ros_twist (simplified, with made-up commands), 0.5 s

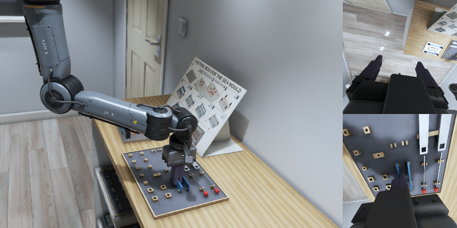R 380 -440 37, 0 0 -100, 100 0 0, 3. L 440 374 555, 0 0 -100, 0 -100 0, 94. Base. Camera -6 -1152 665, 39 81 -44, 91 -40 8

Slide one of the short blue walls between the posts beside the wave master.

right_twist: {linear: {x: 0.000, y: 0.004, z: 0.041}, angular: {x: 0.00, y: 0.00, z: -0.02}}
right_gripper: {position: 0.000}
left_twist: {linear: {x: 0.000, y: 0.000, z: 0.000}, angular: {x: 0.00, y: 0.00, z: 0.00}}
left_gripper: {position: 0.094}
cmd_vel: {linear: {x: 0.000, y: 0.000}, angular: {z: 0.000}}
